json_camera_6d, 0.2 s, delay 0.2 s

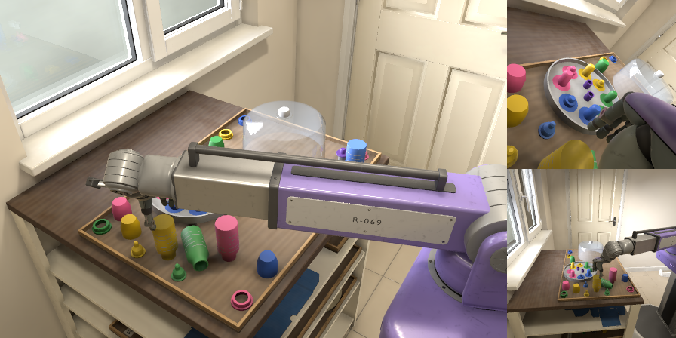R -207 97 1056, 2 79 61, 27 -59 76, 63, tips 15 9 122, 21 87 123, 4 86 123, -12 87 120, -27 88 105. Base. Camera 856, -3 -79 -61
{"arm": {"position": [-0.207, 0.097, 1.056], "rotation": [-0.964, -0.143, 0.224, 0.265, -0.592, 0.761], "gripper": 0.063, "thumb": [0.015, 0.009, 0.122], "index": [0.021, 0.087, 0.123], "middle": [0.004, 0.086, 0.123], "ring": [-0.012, 0.087, 0.120], "little": [-0.027, 0.088, 0.105]}, "base": [0.000, 0.000, 0.000]}

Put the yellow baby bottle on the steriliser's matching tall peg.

{"arm": {"position": [-0.207, 0.119, 1.072], "rotation": [-0.964, -0.143, 0.224, 0.265, -0.592, 0.761], "gripper": 0.063, "thumb": [0.015, 0.009, 0.122], "index": [0.021, 0.086, 0.122], "middle": [0.004, 0.086, 0.123], "ring": [-0.012, 0.087, 0.120], "little": [-0.027, 0.088, 0.105]}, "base": [0.000, 0.000, 0.000]}
